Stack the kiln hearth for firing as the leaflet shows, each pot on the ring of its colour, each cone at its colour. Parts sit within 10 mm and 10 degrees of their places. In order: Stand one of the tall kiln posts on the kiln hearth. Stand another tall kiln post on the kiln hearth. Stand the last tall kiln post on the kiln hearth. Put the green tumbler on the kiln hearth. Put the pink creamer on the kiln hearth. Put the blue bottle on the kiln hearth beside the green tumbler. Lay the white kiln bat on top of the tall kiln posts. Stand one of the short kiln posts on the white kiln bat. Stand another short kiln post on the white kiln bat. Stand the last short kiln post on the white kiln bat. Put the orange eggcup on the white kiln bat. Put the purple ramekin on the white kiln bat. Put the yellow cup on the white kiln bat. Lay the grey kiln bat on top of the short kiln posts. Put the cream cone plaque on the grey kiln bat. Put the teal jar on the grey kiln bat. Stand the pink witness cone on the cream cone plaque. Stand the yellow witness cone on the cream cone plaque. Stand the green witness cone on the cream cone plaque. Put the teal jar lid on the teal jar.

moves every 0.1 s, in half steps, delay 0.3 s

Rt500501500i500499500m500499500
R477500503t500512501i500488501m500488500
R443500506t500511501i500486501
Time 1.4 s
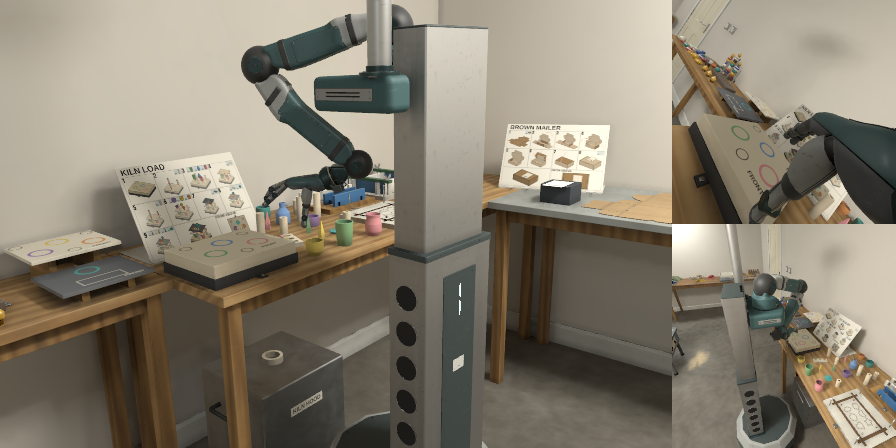C515 R462598629453588504414453519096t515488623i521606624m504606625e451501635

R413500510500498500500t500514501i500487500m500488500
R399500513t500513500i500488500m500488500
R395498524499502498500t500512500i500488500m500488500
R400498537501506497500t500512500i500488500m500488500
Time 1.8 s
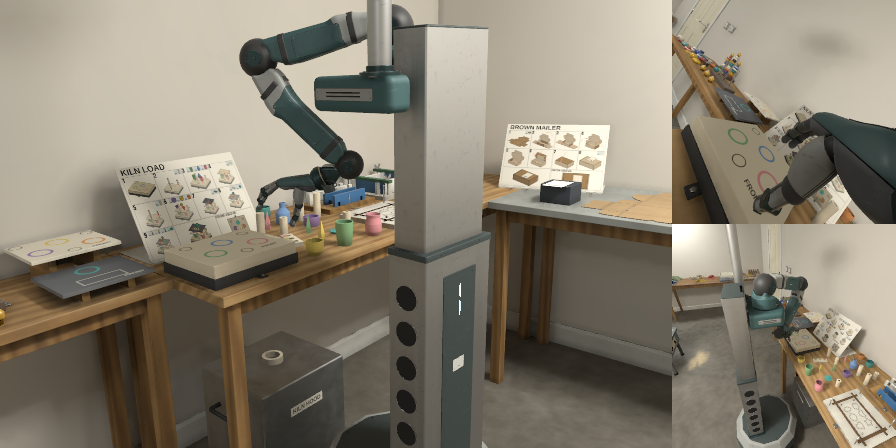C515 R454598630453588504414453518081t515498624i521593625m504596625e450497635

R419500557500512496500t500509500i500495500m500490500
R442502581499518494500t500503500i500496500m500495500
R473502597498522492500t500502500m500496500
R503502604497526490500t500502500i500497500
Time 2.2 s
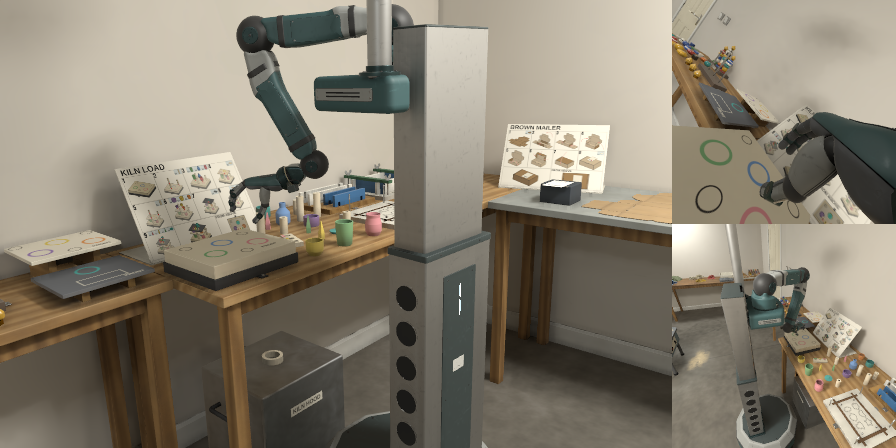C515 R432598636454589506414454521052t515513625i521578625m504581625e449483636

R524502605497526490500t501513498i500491499m500495499
R534504604499528489500t500505499i500496499m500498499
R540504605497528490500t500499500i500502500m500501500
R542504604497528490500
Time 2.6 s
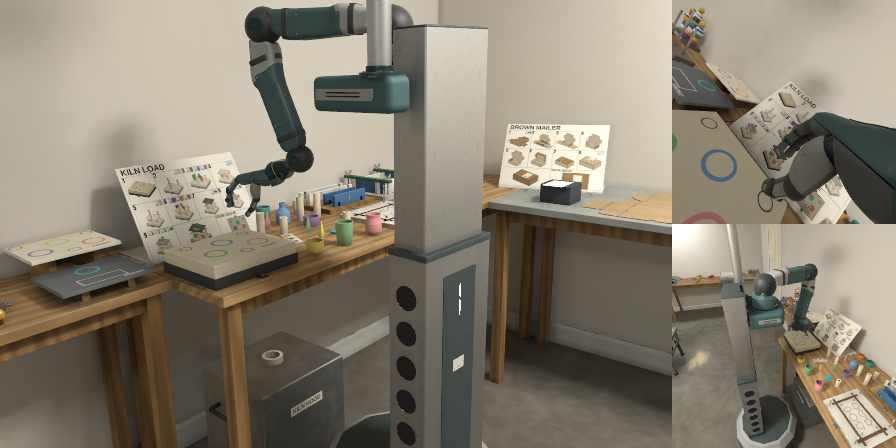C515 R428599657462592511416460537044t515517624i521575625m504576625e453477650

R543504604497526490500
R543504604495526491500
R543504604495526491500t500499500
R542504604495524491500
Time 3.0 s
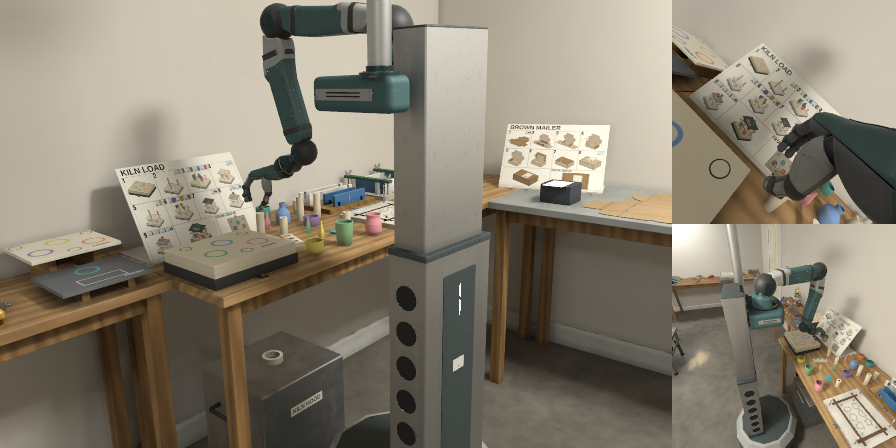C515 R436600679471594516423467554041t515519624i521575625m504576625e461473666

R543502604494524492500
R543502604494524492500
R543504604494522492500
R543504604494520492500
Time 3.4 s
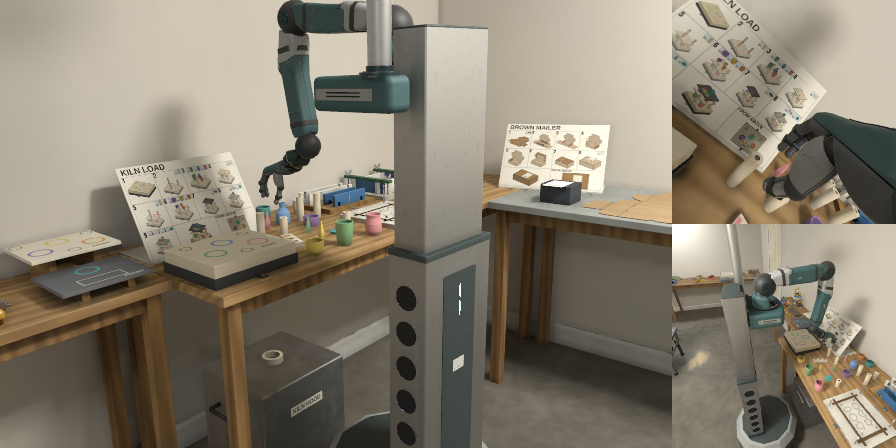C515 R445601702481597516433475569042t515518624i521575625m504576625e471470679

R543504604492520493500
R543504604492520493500
R543502604493518495500
R543502604493518495500
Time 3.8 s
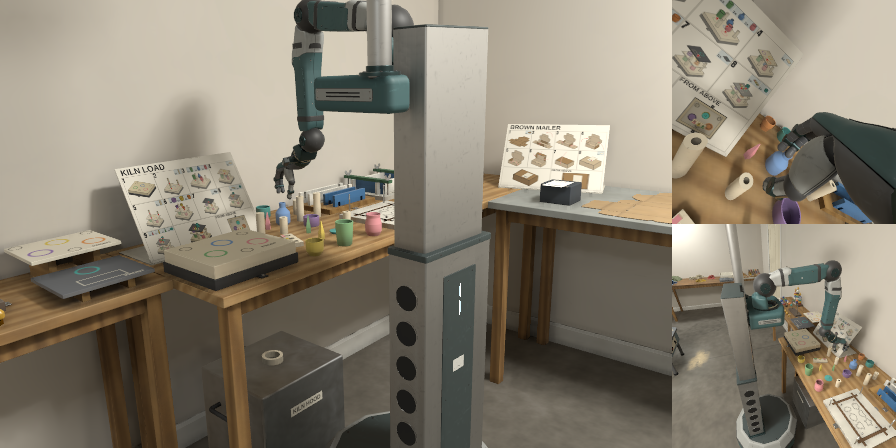C515 R455602724489598513444483581043t515518624i521575625m504576625e483468689

R545504603493516495500
R545504603493514495500
R544504601493514495500
R542504602493514495500
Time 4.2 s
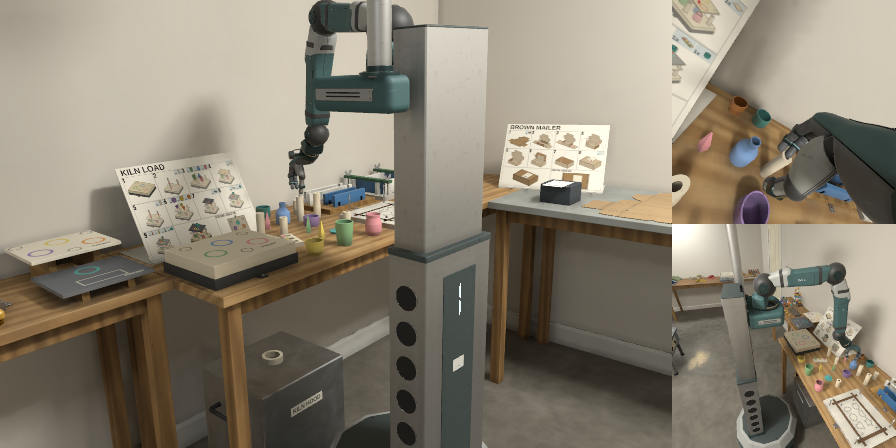C515 R464603746495600508455490589043t515518624i521575625m504576625e493469695

R537504587494510496500
R529500566496508497500
R520500539497504499500
R509500513
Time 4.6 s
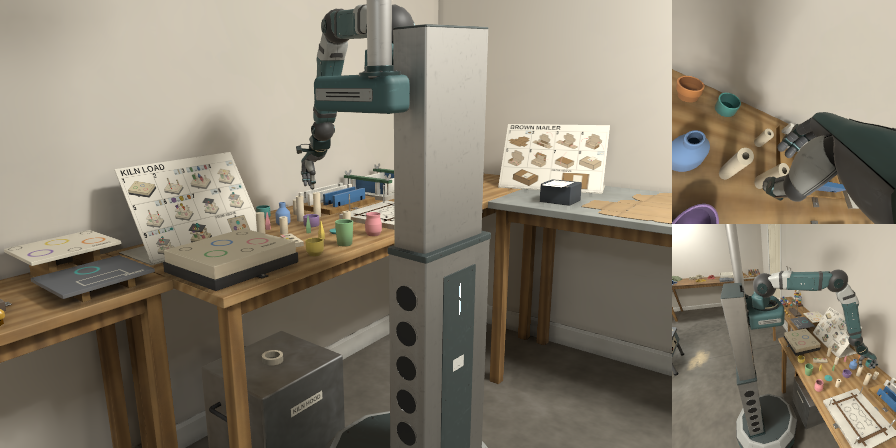C515 R473604768499600502465498594043t515518624i521575625m504576625e502475700

R502498504500500500500
R500500500
hold
hold
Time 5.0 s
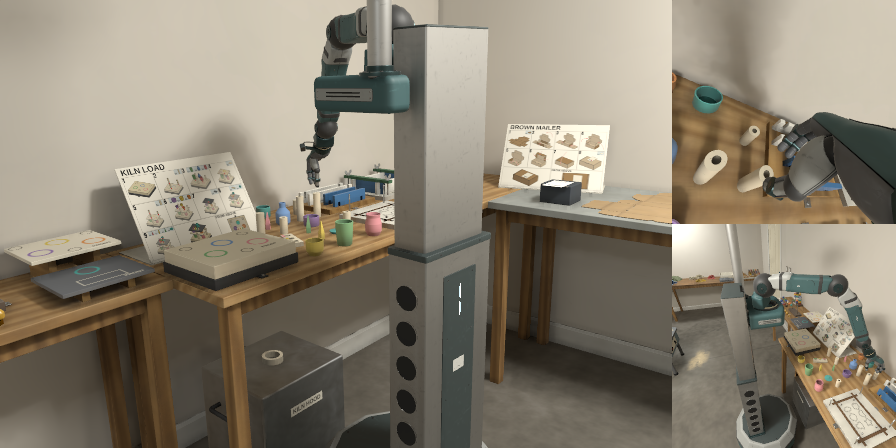C515 R476604775500600500467500595043t515518624i521575625m504576625e505479702

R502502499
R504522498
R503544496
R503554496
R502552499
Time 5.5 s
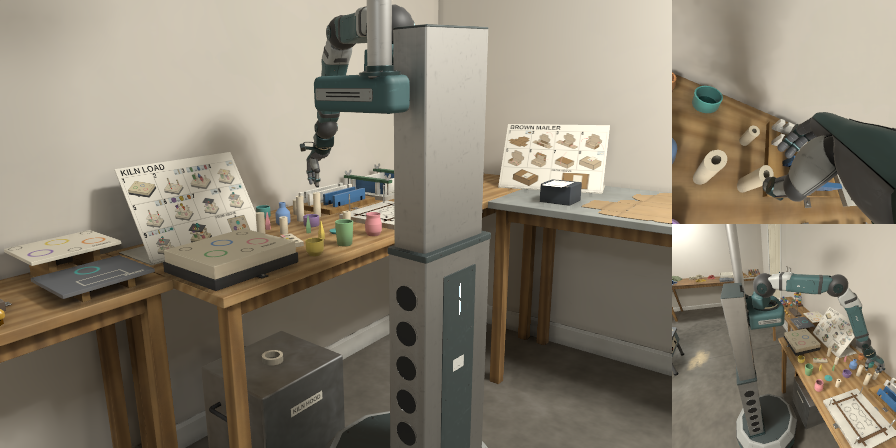C515 R476605775500600500467500595043t515518624i521575625m504576625e505479702

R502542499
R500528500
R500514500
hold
